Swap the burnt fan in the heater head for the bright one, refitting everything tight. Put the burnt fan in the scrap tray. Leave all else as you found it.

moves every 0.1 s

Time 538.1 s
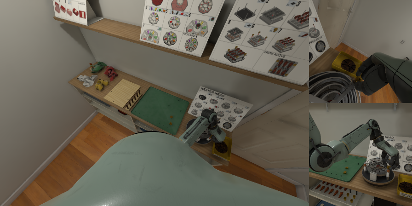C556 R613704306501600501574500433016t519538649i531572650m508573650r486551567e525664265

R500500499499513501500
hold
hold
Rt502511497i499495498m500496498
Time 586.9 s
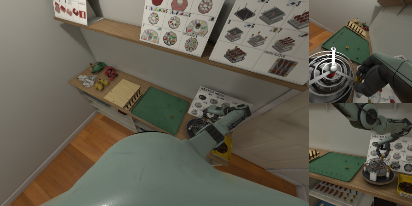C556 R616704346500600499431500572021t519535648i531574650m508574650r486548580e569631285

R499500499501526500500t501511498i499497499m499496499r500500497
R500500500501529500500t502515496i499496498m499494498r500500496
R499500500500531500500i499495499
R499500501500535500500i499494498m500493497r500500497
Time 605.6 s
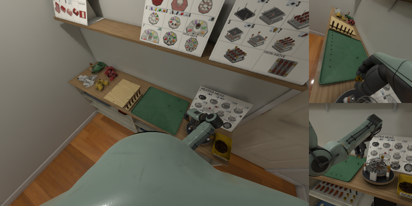C556 R573696335500600502456499590017t520538648i531575649m508574649r486551567e523666260

R525501475499476500500
R517503482498483500500
R511502489498489501500
R505501495
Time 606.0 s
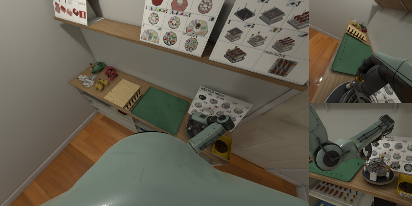C556 R579697328500600501437499578017t520538648i531575650m508574649r486551567e533663263

hold
hold
hold
hold
R500505500
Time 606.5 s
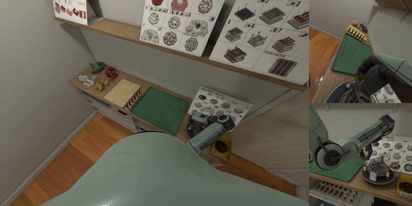C556 R580698328500600500437500578017t520538648i531575650m508574649r486551567e533662263

R500509500
R500509500
R500506500500499499500
R500505500
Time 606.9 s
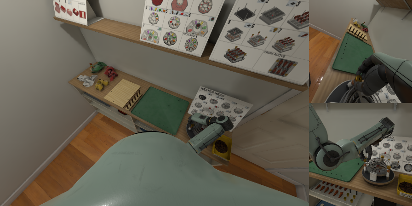C556 R580701328500600500436500577017t520538648i531575650m508574649r486551567e533663263

R500504500
R500503500
hold
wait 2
R500500500
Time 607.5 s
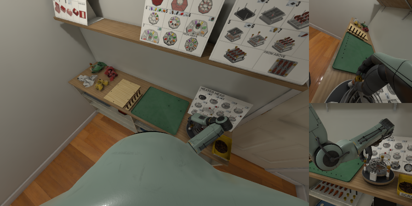C556 R580702328500600500436500577017t520538648i531575650m508574649r486551567e532663263

R500501500
R500502500
R500502500500502500500
R500501500501510500500
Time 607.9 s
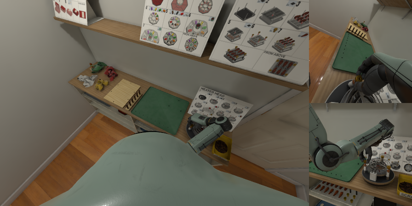C556 R580703328500600500439500579017t520538648i531575650m508574649r486551567e532663263

R500500500501520500500
R500500500500530500500
R500501500500537500500
R499501500500540500500
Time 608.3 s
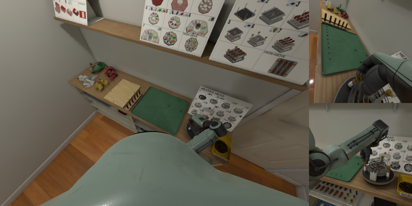C556 R580703328499600500482500598017t520538648i531574649m508573649r486551567e522667256

R499500500500540499500
R500501501500537499500
R500501501500535499500
R500500501500533499500
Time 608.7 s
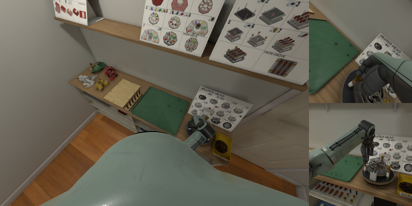C556 R580703328499600500537501593017t519537648i531574649m508573649r486551567e509669249

R500501501500532499500
R500501501500531499500
R500500501500530499500t501513496i499495499m499496499r500501500
R500501501500530499500
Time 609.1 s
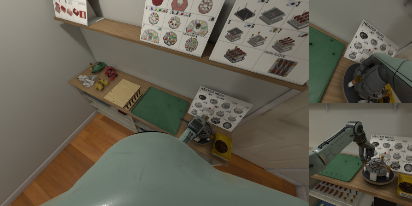C556 R579703328500600500575500566017t519537648i531574650m508573649r486552567e503670245

R500501501500530500500
R500501501500531500500
R501501501500531500500
R501501501499532500500
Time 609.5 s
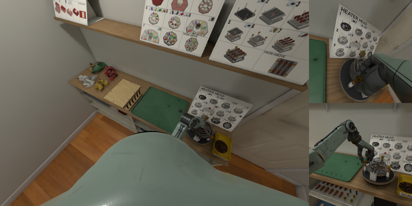C556 R579703328500600501597500524017t518537648i531573650m507573649r486552567e504670247

R501501501499535500500
R500501501499537500500
R501501501499538501500
R501501501499535501500
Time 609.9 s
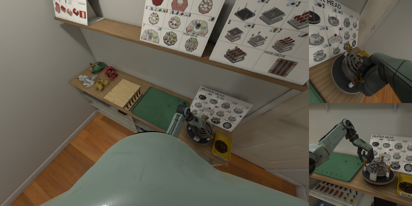C556 R579703329501600501595500469017t518537648i531573650m507573649r486552567e509668258

R500500501498529501500t504514496
R500500500498518501500
R501501500499507501500
hold
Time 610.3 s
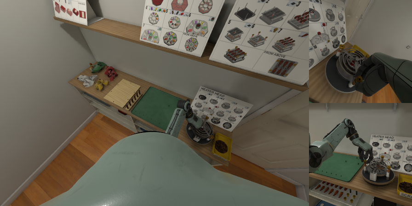C556 R579703328501600500586500449017t518537648i531573650m507573649r486552567e513666265

hold
Rt502509498i500497499m500498499
R501501500499498500500t500502500i500499500m500499500
R501501500499489500500t500499500i500501500m500501500
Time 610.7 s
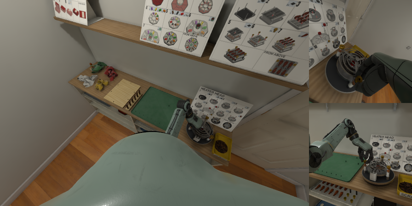C556 R579703328501600500588499452019t518536649i531573650m507573650r486552567e513666265

R500501500500479501500
R500501500500470501500t500500499i500501500m500501500
R500500499500464500500t500499500i500501500m500502500
R499500499500462500500t500496500i500504500m500504500
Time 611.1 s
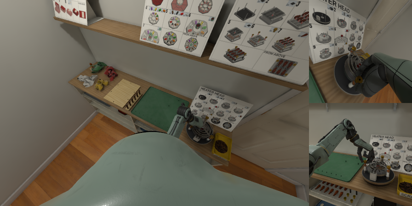C556 R579703329500600500600500497022t518534648i531575650m507575650r486552567e508669255

R499500499500463500500t500495500i500505500m500506500r500498504
R500500500501465500500t501497500i500505500r500497507
R500500500501467500500m501503500r500497509
R500500499501468500500t501501500r500499507
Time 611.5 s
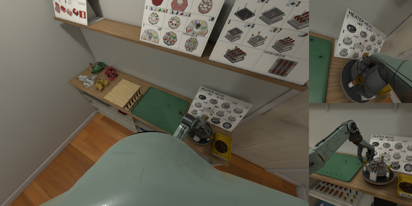C556 R579703329500600500588500547031t519531648i531580650m508580650r486549575e504670246

R500500500501469500500r500500505
R500501500500469500500r500500503
R500500500500469500500
R500500500501469500500
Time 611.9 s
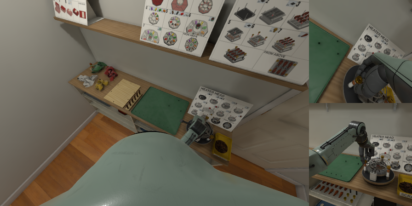C556 R579703329500600500557500582030t519531648i531581650m508581650r486549579e504670246

R500500499500469500500
R500500499500468501500
R500500500500467501500
R501500500500464501500
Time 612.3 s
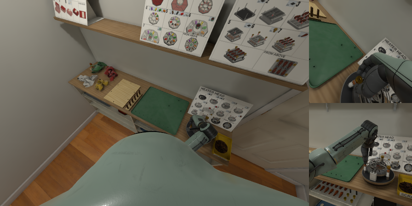C556 R579703329501600500511500599030t519531648i531581650m508581650r486549579e511669250

R501500500500461501500
R500500500500461501500
R500499500499461501500
R500499500499466500500
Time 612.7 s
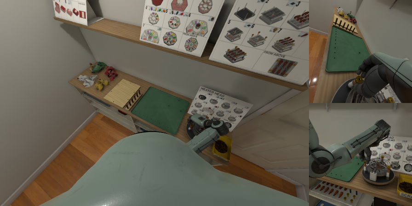C556 R579703328501600501454500589030t519531648i531581650m508581650r486549579e525666258

R500499500499472501500
R499500500499483501500
hold
hold
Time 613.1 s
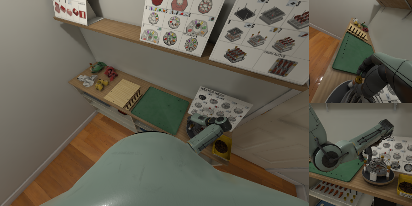C556 R579703328500600500437500577030t519531648i531581650m508581650r486549579e531663262

hold
hold
Rt500502500i500498500m500498500
Rt500504500i500496500m500495500
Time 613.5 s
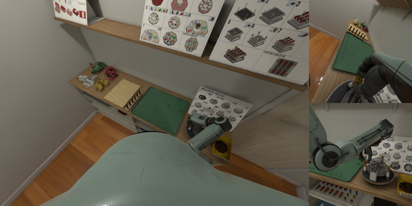C556 R579703328500600500437500577028t519532648i531580650m508580650r486549579e532663262

Ri500496500
Rt500503500i500495500m500495500
R500500500500501500500t500503500i500495500m500495500
Rt500503500i500495500m500495500
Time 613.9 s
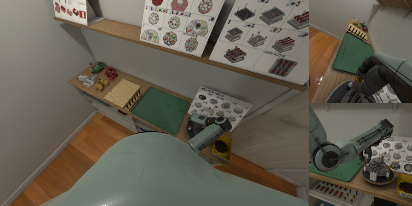C556 R579703329500600500437500578019t519536648i531574650m508574650r486549579e532663262

Rt500498500i500495500m500501500
R500500500500502500500t500502499i500499499m500499499
R500500499500511500500t501508498i499498499m500496498r500500498
R500500499500521500500t501511497i499497498m500494498r500500496
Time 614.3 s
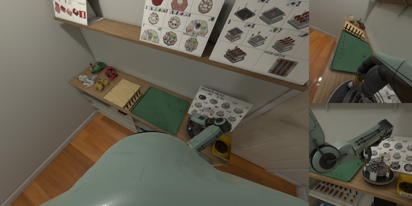C556 R579703328500600500447500585017t519537648i531573650m508573649r486549578e530664261

R500500500500530500500t501508499i499497499m500496499
R500500500500536500500t501508499i499496499m499496499r500500497
R499500500500539499500t501509498i499495499m499495498r500500497
R499500500500539499500t501511497i499494498m499494498r500500497
